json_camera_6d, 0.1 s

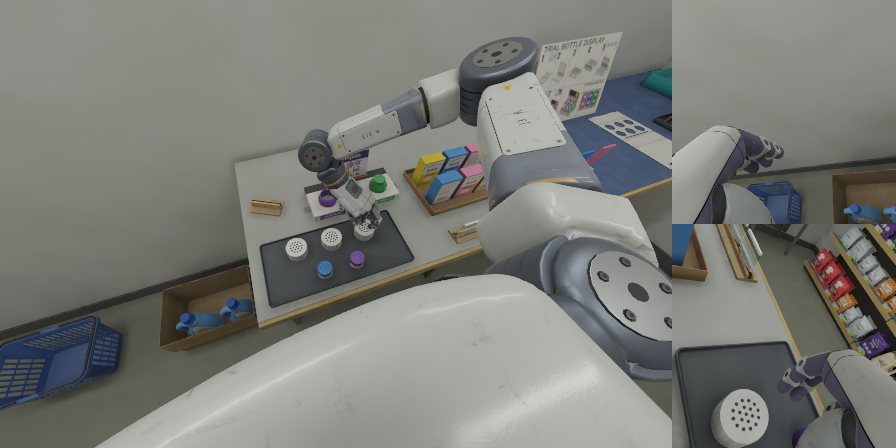R 59 -20 618, 0 54 84, 88 39 -25, 72, tips 15 3 125, 24 90 126, 7 90 125, -10 40 64, -21 39 59. L -437 -24 199, 0 55 84, 73 57 -37, 96, tips 15 12 123, 21 -106 124, 4 -106 125, -13 -107 122, -28 -104 102. Base. Head -26 57. Camera 604, 0 -54 -84
{"right": {"position": [0.059, -0.020, 0.618], "rotation": [0.468, -0.745, 0.475, 0.883, 0.394, -0.254], "gripper": 0.072, "thumb": [0.015, 0.003, 0.125], "index": [0.024, 0.090, 0.126], "middle": [0.007, 0.090, 0.125], "ring": [-0.010, 0.040, 0.064], "little": [-0.021, 0.039, 0.059]}, "left": {"position": [-0.437, -0.024, 0.199], "rotation": [0.679, -0.614, 0.403, 0.734, 0.569, -0.371], "gripper": 0.096, "thumb": [0.015, 0.012, 0.123], "index": [0.021, -0.106, 0.124], "middle": [0.004, -0.106, 0.125], "ring": [-0.013, -0.107, 0.122], "little": [-0.028, -0.104, 0.102]}, "base": [0.000, 0.000, 0.000], "head": [-0.455, 0.995]}

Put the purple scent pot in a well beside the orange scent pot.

{"right": {"position": [0.060, 0.025, 0.592], "rotation": [0.470, -0.740, 0.480, 0.882, 0.393, -0.258], "gripper": 0.073, "thumb": [0.015, 0.003, 0.124], "index": [0.024, 0.091, 0.125], "middle": [0.007, 0.090, 0.125], "ring": [-0.010, 0.040, 0.066], "little": [-0.021, 0.039, 0.059]}, "left": {"position": [-0.437, -0.024, 0.199], "rotation": [0.679, -0.613, 0.403, 0.734, 0.569, -0.370], "gripper": 0.096, "thumb": [0.015, 0.012, 0.123], "index": [0.021, -0.106, 0.124], "middle": [0.004, -0.106, 0.125], "ring": [-0.013, -0.107, 0.122], "little": [-0.028, -0.104, 0.102]}, "base": [0.000, 0.000, 0.000], "head": [-0.456, 0.994]}
